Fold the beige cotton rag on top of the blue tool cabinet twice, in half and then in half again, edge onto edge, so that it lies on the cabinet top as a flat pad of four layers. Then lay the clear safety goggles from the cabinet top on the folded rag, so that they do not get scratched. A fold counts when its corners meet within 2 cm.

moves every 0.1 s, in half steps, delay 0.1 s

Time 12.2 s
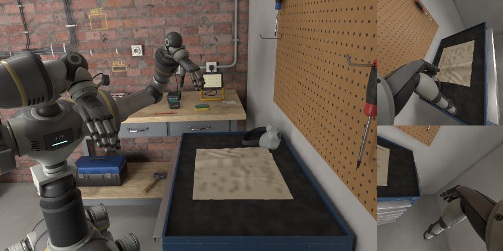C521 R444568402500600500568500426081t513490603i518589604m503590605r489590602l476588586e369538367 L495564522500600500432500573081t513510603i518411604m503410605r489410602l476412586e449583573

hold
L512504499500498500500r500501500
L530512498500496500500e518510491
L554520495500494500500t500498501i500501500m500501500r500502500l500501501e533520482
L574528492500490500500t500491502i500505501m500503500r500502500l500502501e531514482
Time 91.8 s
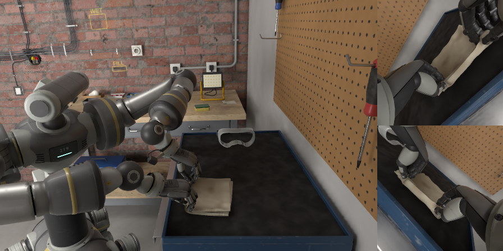C521 R490623411526595519593471521000t515539601i519551605m503548605r489543602l476545592e389582358 L493623442506599515401505510000t515461602i519450605m504453604r489457602l477455592e491556510

R488498501t498492502i499498499m500502500r500507500l500507500 L488498501t498508502i499501499m499497500r500493500l500495500
R490498501t498490503i500499500m500502500r500507500 L488498501t498510503i500500499m500497501l499494500
R490500501t498485503i500504500m500506500r500508500l500508500 L490500501t498514503i500496500m500493501r500492500l499492500
R490498501t499492502i500503500m500503500r500503500l501503500 L490500501t499507502i500498501m500497501r500497500l500496500
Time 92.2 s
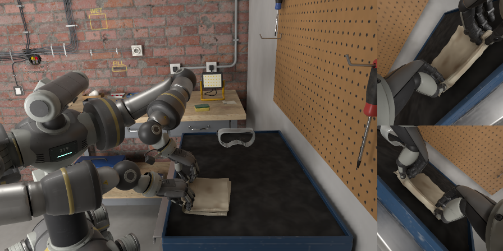C521 R488622411526595519593471521005t513532604i518550605m503550605r489549602l476551592e388582357 L491622442507599515401505510005t513468604i518451605m503451605r489451602l477450592e490555509

R488498501t499494500i500505500m500504500r500505500l501505500 L488498501t500506500i500496501m500496500r500495500l501495500
R488498501t500499500i500501500m500501500r500501500l500501500 L488496501t500500499i500499500m500500499r500499500l501499500
R490498501t500497500i500504500m500504500r500504500l500504500 L490496501t500503500i500496500m500497500r500496500l500496500
R492494500t500499500i500501500m500501500r500502500l500502500 L490494501t501500500i500499500m500499500r501500500l500499500
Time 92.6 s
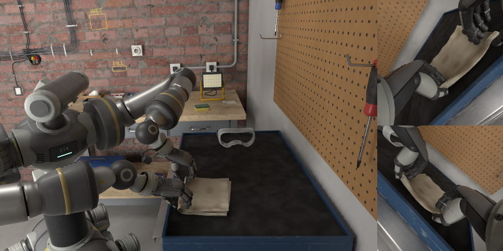C521 R486622411526595519593471521017t512525605i518554605m503554605r489554602l477555592e386582356 L489622442507599515401505511015t512474604i518447606m504447605r489446602l477445592e490554509

R486476503t500496500i500504500m500504500r500505500l500505500 L484476501t500504500i500497500m500496500r500497500l500496500
R478456503t500499500i500501500m500501500r500501500l500501500 L478458501t500501500i500499500m500499500r500499500l500499500
R476448501t500496500i500504500m500504500r500504500l500504500 L478450501t500504500i500496500m500496500r500496500l500496500
R482456501t500493500i500506500m500506500r500506500l500506500e484468497 L482454501t500507500i500493500m500494500r500493500l500494500
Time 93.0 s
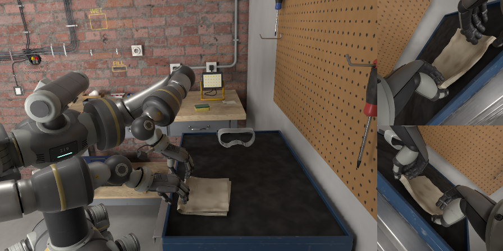C521 R482616411526595519593470521022t512522605i518557605m503557605r489557602l477559592e383578355 L485616443507599515401505511020t513477605i518444606m504444605r489444602l477442592e488550509

R492474500t500490500i500510500m500510500r500510500l500509500 L492474500t500510500i500490500m500490500r500490500l500490500
Rt500491500i500509500m500509500r500509500l500509500 Lt500510500i500490500m500490500r500490500l500490500
R500500500 L500500500
hold
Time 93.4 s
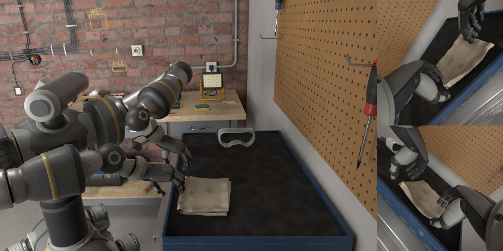C521 R480611411526595519593471521039t512514605i518566605m503566605r489566602l477567592e382575355 L483611443507599515401505510038t512486605i518435606m503435605r489435602l477433592e487548510

hold
R520500499498502500500 L524502499498500500500
R544504496496504502500 L550504497496502498500e509530526
R570508494494506504500 L576510496492504498500
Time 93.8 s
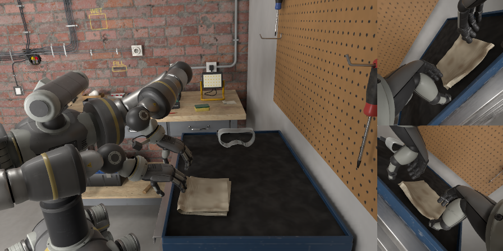C521 R483611411526595518594471520044t512511605i518568605m503568605r489569602l477570592e385575357 L486611442507599514401505511045t512489605i518432606m503432605r489431602l477430592e488551512

R584508489492508504500 L590510493490506499500
R592506489490508505500 L600510493490506499500
R596506489490508505500e573498562 L604510494490506499500
R598508489490508505500 L606512494490504499500
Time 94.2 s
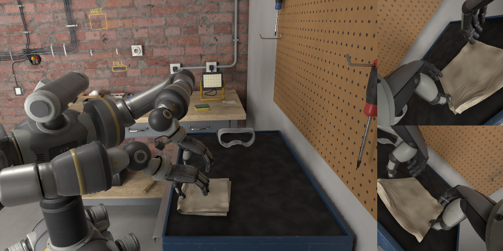C521 R501613409523597511596476517044t512511605i518568605m503568605r489569602l477570592e400575368 L506613441508599507401507514045t512489605i518432606m503432605r489431602l477430592e489560520

R596508489490510505500 L602512492490504499500
R584510489492508504500 L590512493492506498500
R570512490492508502500 L574516496492506498500
R546516494494506502500 L550518497
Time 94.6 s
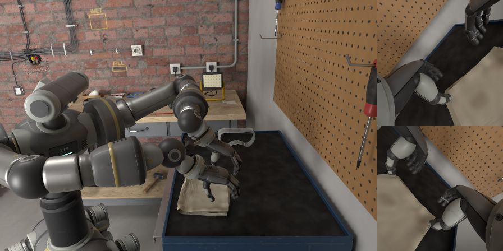C521 R520615406519598504597481513045t512511605i518568605m503568605r489569602l477570592e414579384 L526616439508600501402508518045t512489605i518432606m503432605r489431602l477430592e490564522

R526520497 L528522496
R514522495 L514522497498500498500
R508526498 L508526498
R504526500 L504526500
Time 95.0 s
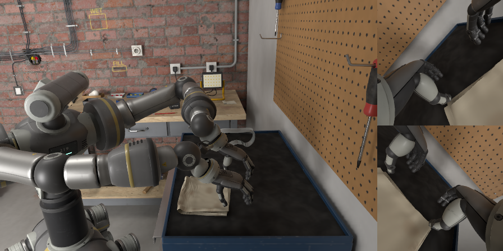C521 R525618406518598502598482511045t512511605i518568605m503568605r489569602l477570592e417582389 L532620439509600499402509518045t512489605i518432606m503432605r489431602l477430592e491566522

R502524500 L500524500
R500516498 L498516500
R500506500
hold
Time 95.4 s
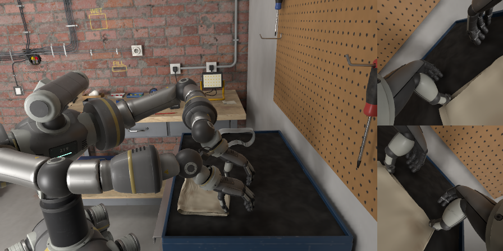C521 R525623406519598501598481511044t512511605i518568605m503568605r489569602l477570592e418585389 L532625439509600498402509518044t512489604i518432606m503432605r489431602l477430592e492567521

Lt500501500
Rt501499500
R502502496
R502502492t501498500
R501502490 Lt501502500
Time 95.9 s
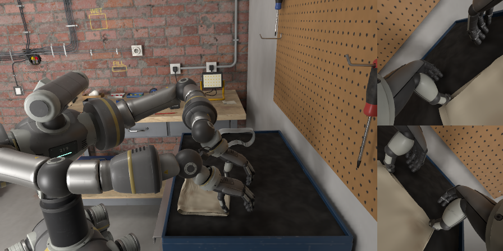C521 R525623405518598501598481511044t513511604i518568605m503568605r489569602l477570592e418585389 L532625439509600498402509518044t512489604i518432606m503432605r489431602l477430592e492567521

R501500488
R499500488
R499502490
Rt498498500
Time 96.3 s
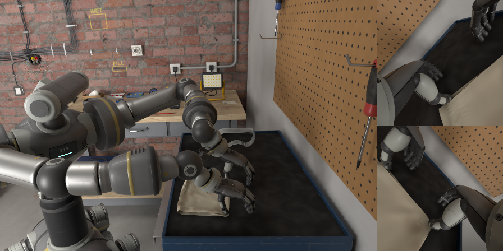C521 R525623403518598501598481511044t514511604i518568605m503568605r489569602l477570592e417585388 L532625439509600498402509518045t513489604i518432606m503432605r489431602l477430592e492567521

L500502500500500500500
hold
Rt497498500
Lt499502501
Rt497498500 L502496500
L506490502
L508484508t499500500
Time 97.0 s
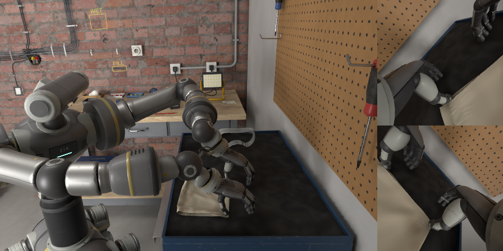C521 R525623403518598501598481511045t512510604i518568605m503568605r489569602l477570592e417585388 L533624439509600498402509518047t513491605i518432606m503432605r489431602l477430592e492567521

L509484514
Rt499499500 L505490512t500498499
hold
hold
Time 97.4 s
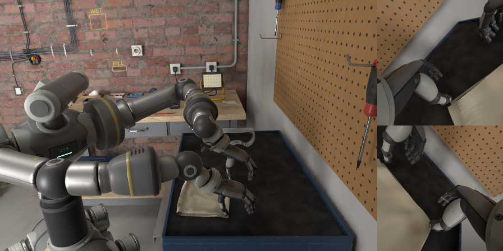C521 R525623403519598501598481511046t511510604i518568605m503568605r489569602l477570592e417585388 L534621441509600498402509518045t512490605i518432606m503432605r489431602l477430592e491567523

hold
R498478498t501500500 L498484500t500498500i500502500m500502500r500502500
R496458496e494470494 L494472500500504500500t500495500i500505500m500505500r500505500l500504500
R494460496e494472494 L492476500500518498500t500492500i500508500m500509500r500509500l500507500
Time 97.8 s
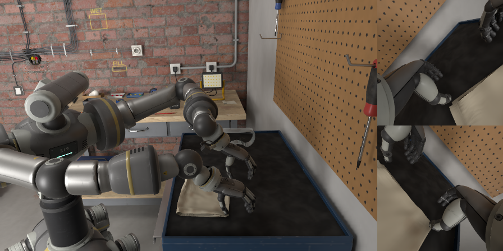C521 R525619402519598501598481511046t512510604i518568605m503568605r489569602l477570592e417582388 L534618441509600498402509519042t513488604i518434606m503434605r489433602l477430592e490566524

R494480498t501501500 L492490502500530498500t500489500i500510500m500510500r500511500l500510500
R496494498 L494500502500536498500t500489500i500511500m500511500r500511500l500510500
R496494496 L492502502500538498500i500506500m500505500r500505500l500509500
R494492496 L490500503498540496500t500497500i500505500m500505500r500504500l500503500
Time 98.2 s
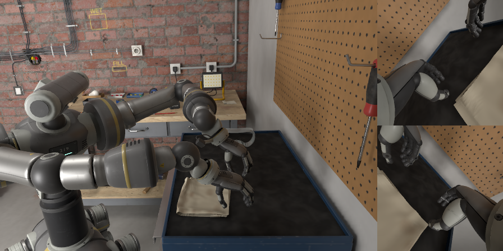C521 R524616402519598501598481511045t513510604i518568605m503568605r489569602l477570592e416581387 L532617441510599496409511539020t513477604i518444606m503445605r489444602l477441592e489569529

R494492496 L490500503498540496500t500501500m500501500l500503500
R494494494 L490502503500538496500t500495498i500505498m500503499
R492494494 L490504503500538498500t500499500i500501500m500501500
R492494494 L490504503500538498500t500498500i500502500m500501500
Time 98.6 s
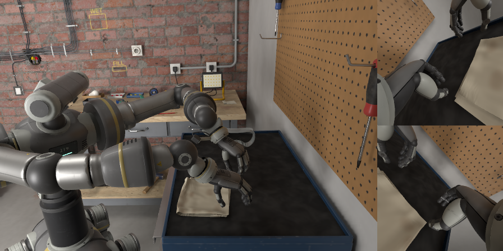C521 R523614401519598501598481511045t513510604i518568605m503568605r489569602l477570592e415580385 L530617441511599493424513564013t513474604i518449605m504447605r489447602l477445592e487575536

R492494496 L490502503498538496500t501492498i500504499m500502499
R492494496 L490504503498538496500t500500501i500499500m500499500
R494494494 L490504503500538498500m500499500
R494496494 L492504502500538498500
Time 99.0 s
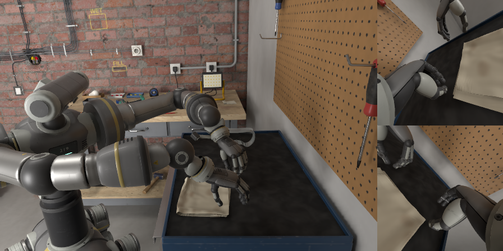C521 R521613400519598501598481511045t513510604i518568605m503568605r489569602l477570592e413578382 L527618442510599488448515584011t513472604i518449605m503448605r489447602l477445592e485581541

R494496496 L492502502500540496500t500502500
R494496496 L492504502500540496500
R494496496 L494504502500538496500
R496496496 L494506502500536496500
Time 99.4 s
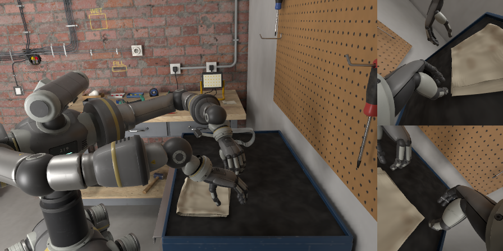C521 R519612399519598501598481511045t513510604i518568605m503568605r489569602l477570592e412578380 L526619442509599485474517595014t513474604i518448605m503447605r489447602l477445592e484583542

R496496498 L494506500500534498500
R494494496 L492514502500526498500
R492494494 L490522503500514498500
L492518502
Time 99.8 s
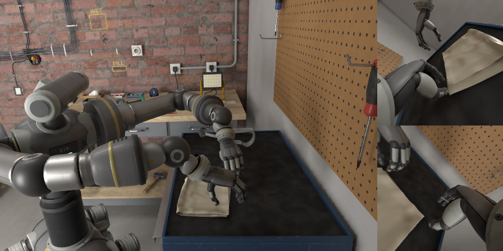C521 R518611398519598501598481511045t513510604i518568605m503568605r489569602l477570592e411577380 L524621442507598483492517598014t513474604i518448605m503447605r489447602l477445592e485582541

hold
L500502500
R500500500
hold
L496506496498502500500
L494512494496502500500
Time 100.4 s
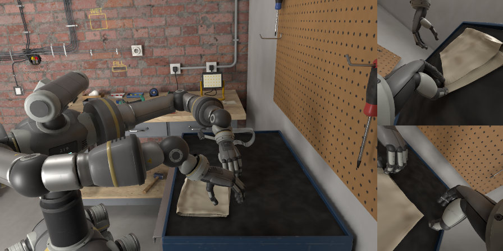C521 R518611398519598501598481511045t513510604i518568605m503568605r489569602l477570592e410577379 L524622443507598483493517598014t513474604i518448605m503447605r489447602l477445592e484583541

L496514496
L498510500
L498506500
L500508500
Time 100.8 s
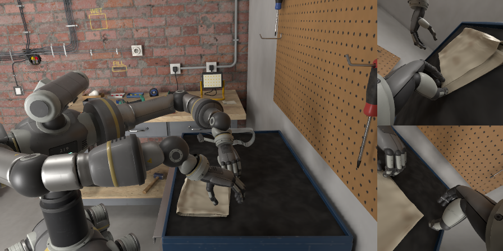C521 R518610398519598501598481511045t513510604i518568605m503568605r489569602l477570592e410577379 L523625442507598481493519598013t512473604i518448605m503447605r489447602l477445592e484584542

hold
hold
L500506502498500502500i500502500m500501500r500502500l499502500
L500506504496500500500t501499500r500504500l499504500
L500506506494500500500t502491497i499506498m500503499r500506500l500506500
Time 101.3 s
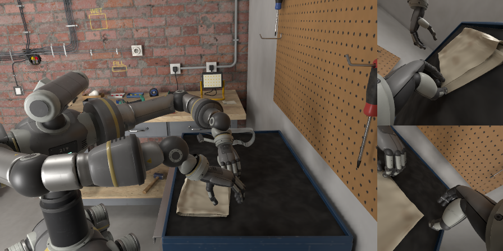C521 R518611398519598501598481511045t513510604i518568605m503568605r489569602l477570592e410577379 L523625442507598480493520598011t512472604i518448605m504448605r489448602l477446592e484585542

L500506506494500500500t502483494i499510496m500505498
L500506504t502483493i499510496m500505498
L500502502
Lt502491496i500508497m500502499r500501500l500502500
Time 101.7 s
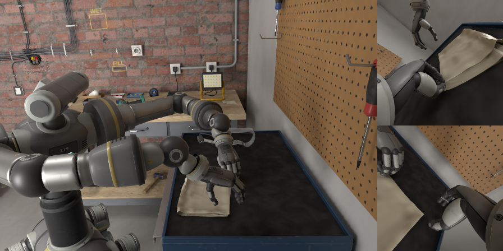C521 R518611398519598501598481511045t513510604i518568605m503568605r489569602l477570592e410577379 L523625443507597477493523597000t513461600i517453604m504452603r489453602l477451592e483587543

Li500509497r500502500
Lm500502500
Lt502492497
Li500509497m500502500r500501500l500501500
Lt502492497i500510496m500502499r500501500l500502500
L500498500t502493497m500503499r500502500
L500494500t501496499i499508498m500502500
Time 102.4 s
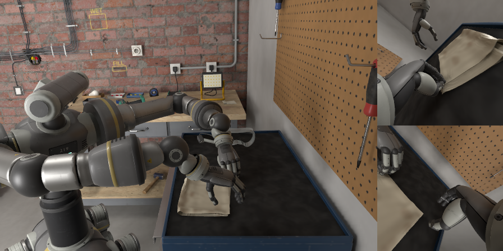C521 R518611398519598501598481511045t513510604i518568605m503568605r489569602l477570592e410577379 L523625443507597477493523597000t513457599i518454604m503454603r489456602l477454592e483587544

L500490500t502498500i499507498l500501500
L500490500t501500500i499505498m500501500r500501500
L500494500t502502501i499504499m500501500r500502500l500502500
L500498500t501511504i500497501m500498501r500495500l500495500
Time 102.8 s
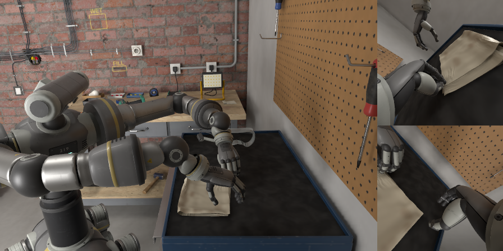C521 R518611398519598501598481511045t513510604i518568605m503568605r489569602l477570592e410577379 L523623443507597477493523597000t512458600i518455604m503454604r489457602l477455592e483587544

Li500497501
hold
Lt500502501i500502500m500501500r500503500l499504500
Lt500496501i500506500m500504501r500505500
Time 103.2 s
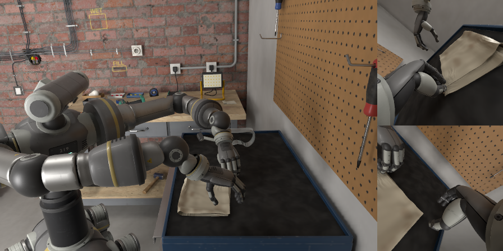C521 R518611398519598501598481511045t513510604i518568605m503568605r489569602l477570592e410577379 L523623443507597477493523597002t513468604i518453606m503453605r489453602l477451592e483587544

Lt500496500m500504500
L502500506
L503500510t501493497i499506498m500502499
L505502512t502485494i498509496m500504498
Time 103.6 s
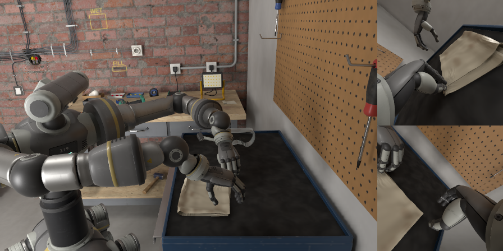C521 R518611398519598501598481511045t513510604i518568605m503568605r489569602l477570592e410577379 L523623443507597478493523597000t512466605i518457606m503456605r489458602l476456592e483587544

L503504510t502485494
L502504506t501495499i500504499m500501500
Lt502497499i500504499
Lt501498499i501504499
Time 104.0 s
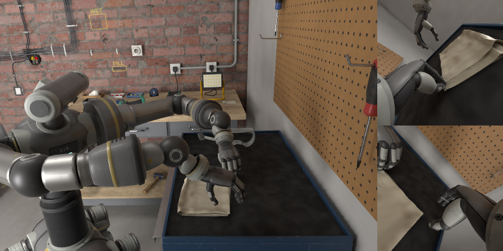C521 R518611398519598501598481511045t513510604i518568605m503568605r489569602l477570592e410577379 L524624445507597477493523597000t512463604i518457606m503457605r489458602l476456592e482589545

hold
L500496502i500503499
L501476510t501504500i500495501m500493501r499493501l499493501
L503452520t501501500i500499500m500499500r500498500l500498500
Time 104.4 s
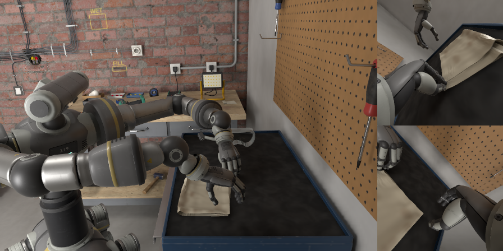C521 R518611398519598501598481511045t513510604i518568605m503568605r489569602l477570592e410577379 L524623446507597478493523597000t512464604i518458606m503458605r489458602l476456592e482589545

L510436542500502498500t501505500i500494500m500495500r500495500l500495500
L517432563t500507500i500492500m500494499r501494499l501495499
L524436579500502498500t501510501i500491500m500490500r500493499l500490500e485524519
L527440585500502498500t500511500i500486499m500489500r500492500e485518517
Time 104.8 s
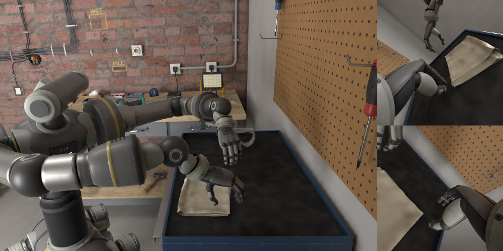C521 R518611398519598501598481511045t513510604i518568605m503568605r489569602l477570592e410577379 L526610456508597477495523597006t512470604i518454606m503451605r490451602l477450592e479594549

L527450591500502498500t500512500i500486499m500489500r500490500l500490500
L527456595502504498500t500512500i500485500m500489500r500490500l500490500
L527466597508504500500t500512500i500487500m500488500r500489500l500487499
L527476599514504503500t500512500i500488500m500488500r500487500l500486499
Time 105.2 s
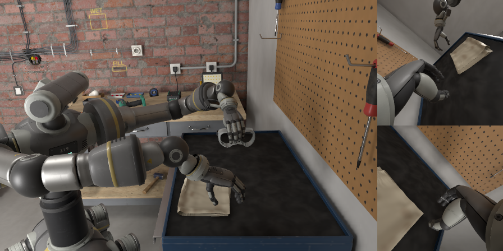C521 R518611398519598501598481511045t513510604i518568605m503568605r489569602l477570592e410577379 L532599476509597477497523597034t512484604i518437605m503437605r489439602l477437592e476597551

L527486601518504505500t500512500i500489500m500488500r500486500l501489499
L527492601520504505500t500511500i500490500m501490500r500487500l501492499
L525498599520502505500
L523502591518502505500l500496499
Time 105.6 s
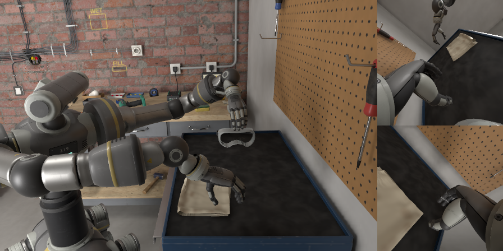C521 R518611398519598501598481511045t513510604i518568605m503568605r489569602l477570592e410577379 L537597495506599488499512599059t512496604i518425606m503424605r489425602l477424591e477596551

L518502571514502503500m500499500
L513502551510502501500
L508500528
hold
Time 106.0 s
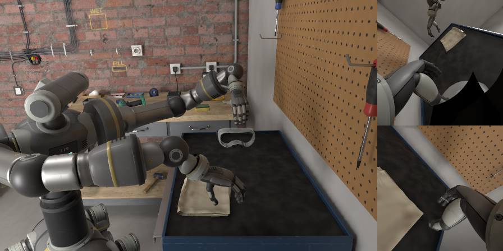C521 R518611398519598501598481511045t513510604i518568605m503568605r489569602l477570592e410577379 L541597512503600498500502600066t512500604i518422605m504422605r489421602l477421590e478593550

hold
hold
R505502520502498496500
R510504542506496494500
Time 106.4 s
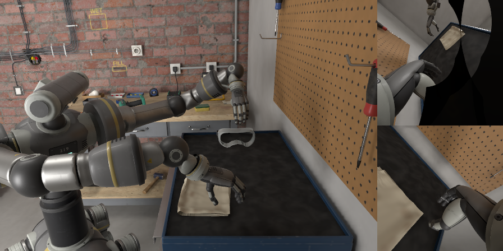C521 R518611398519598502598481511045t513510604i518568605m503568605r489569602l477570592e411577379 L541597512503600499500501600066t512500604i518422605m504422605r489421602l477421590e478593550

R516506565507494490500e513504517
R520508579509492487500e515506523
R521510591509490485500e519512527
R523512593511490485500e522520529
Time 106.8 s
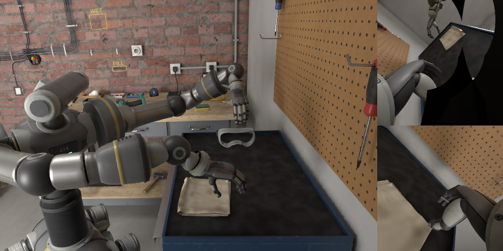C521 R522612413526596508595473515045t513510604i518568605m503568605r489569602l477570592e414579384 L541597512503600499500501600066t512500604i518422605m504422605r489421602l477421590e478592550

R525510593511490485500e524520535
R523510591511490485500e524520539
R519512583509490487500e520520535
R516514567509492489500
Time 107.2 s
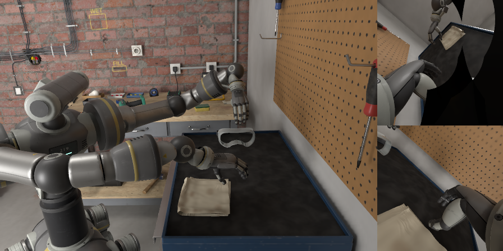C521 R527614433535592518590462519045t513510604i518568605m503568605r489569602l477570592e419583391 L541597512503600499500501600066t512500604i518422605m504422605r489421602l477421590e478592550

R512518545508496494500
R508518528504498496500
R503518518
R501522514
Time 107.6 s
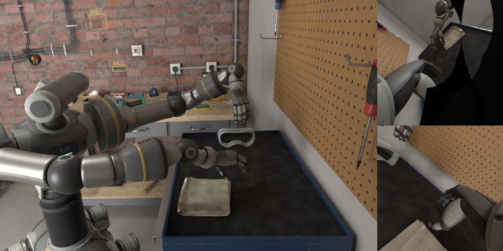C521 R529617442539589523588457520045t513510604i518568605m503568605r489569602l477570592e421586394 L541597512503600499500501600066t512500604i518422605m504422605r489421602l477421590e478593550

R500524508e502524506
R500522506e500528504
R500514504
hold
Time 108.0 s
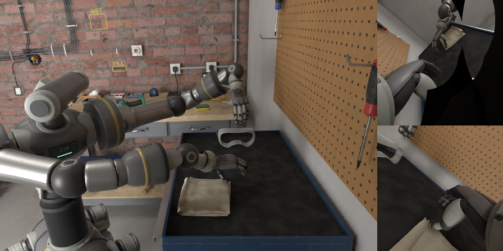C521 R529622444539589523588457520045t513511604i518568605m503568605r489569602l477570592e421591396 L541597512503600499500501600066t512500604i518422605m504422605r489421602l477421590e478592550

hold
R500486500
R500468500t500498500
R500458500
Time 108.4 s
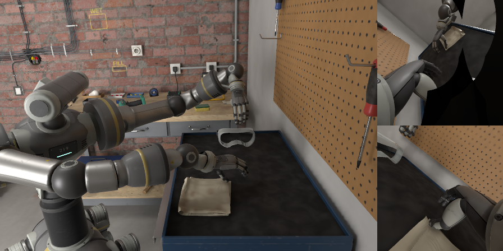C521 R529620444539589523588457520044t513511604i518568605m503568605r489569602l477570592e421589396 L541597512503600499500501600066t512500604i518422605m504422605r489421602l477421590e478592550

R500460500
R500476500
hold
hold
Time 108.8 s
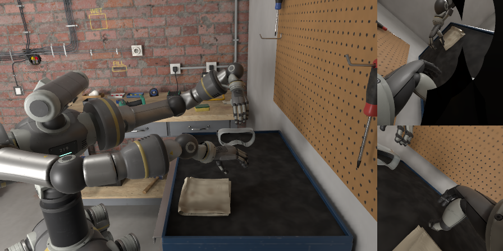C521 R529614444539589523588457520045t513510604i518568605m503568605r489569602l477570592e421587396 L541597512503600499500501600066t512500604i518422605m504422605r489421602l477421590e478592550

hold
R487484485 L498506500
R472468467 L498514500
R457450448e464466436 L496520498
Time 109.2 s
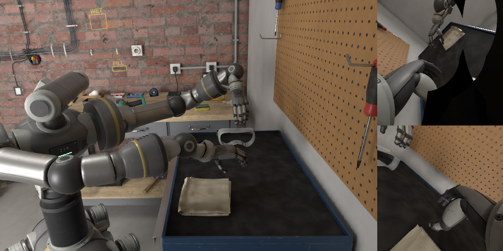C521 R527610441539589523588457520045t513510604i518568605m503568605r489569602l477570592e419585391 L541598512503600499500501600066t512500604i518422605m504422605r489421602l477421590e478593550

R449442441e456462428 L496526500502498500500
R440440435e448464425 L496530500
R436446431500500502500e442470427 L498530500500498498500
R432454428498502506500e438468433 L498528500
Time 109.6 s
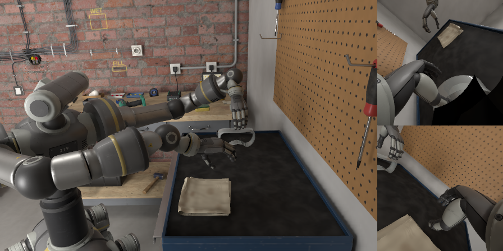C521 R516600430539589523588457520045t513510604i518568605m503568605r489569602l477570592e411579380 L540604512503600499500501600066t512500604i518422605m504422605r489421602l477421590e477596551

R428460430497504510500 L498528500
R426470432495506512500 L498528500
R432478434495506510500 L500526500
R445484447496504508500 L500522500
